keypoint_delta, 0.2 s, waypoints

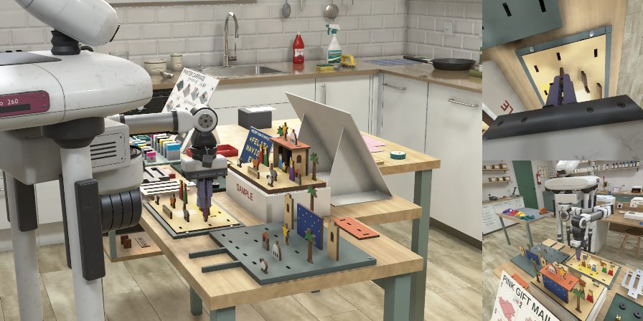R -100 571 1787, 0 100 0, -93 0 -37, 5. Base. Camera 1483, 0 25 97, 100 1 0

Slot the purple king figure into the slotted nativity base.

R500506500495499498505499502 B500500500
